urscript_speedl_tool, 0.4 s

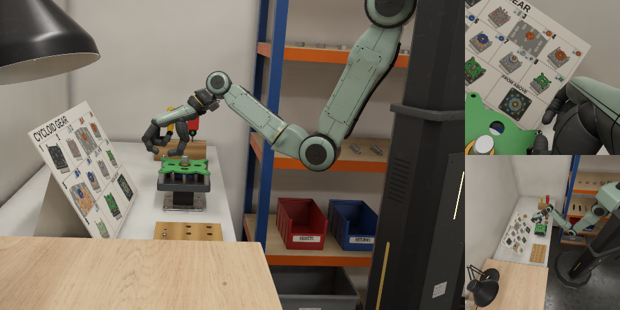R -177 366 1308, -14 98 -11, -99 -15 -9, 10, tips 22 35 129, 23 77 131, 8 52 88, -13 49 78. Base. Camera 487, 2 26 97, 100 -7 0

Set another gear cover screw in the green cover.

speedl(in_tool([0.085, 0.009, -0.090, 0.01, -0.01, 0.00]), a=5)
rq_move(235)
set_thumb([0.000, 0.000, 0.000])
set_index([0.000, 0.000, 0.000])
set_middle([-0.001, 0.000, 0.003])
set_ring([0.000, 0.000, 0.003])
set_base([0.000, 0.000, 0.000])
